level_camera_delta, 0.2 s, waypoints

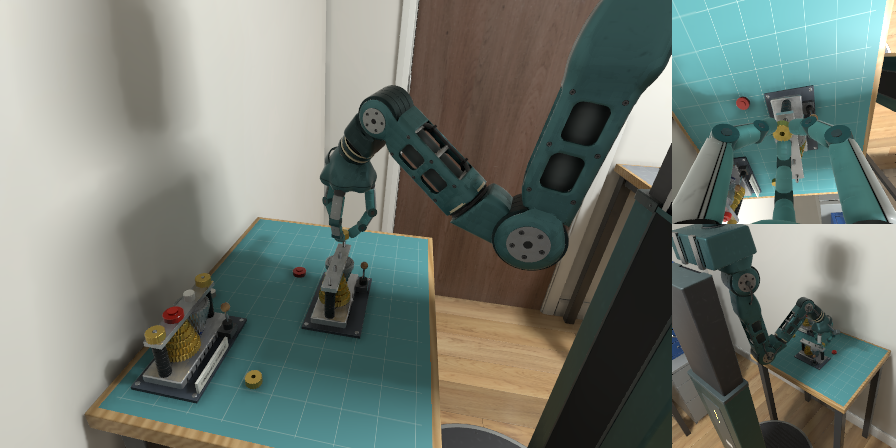R 24 339 618, -4 100 0, 62 2 -79, 17, tips 0 -18 152, 13 8 151, -15 9 152. Base. Camera 461, 1 47 88, 100 -3 0

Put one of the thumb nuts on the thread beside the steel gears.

R502502500500499499485t500511495i489493494m512492494 B500500500
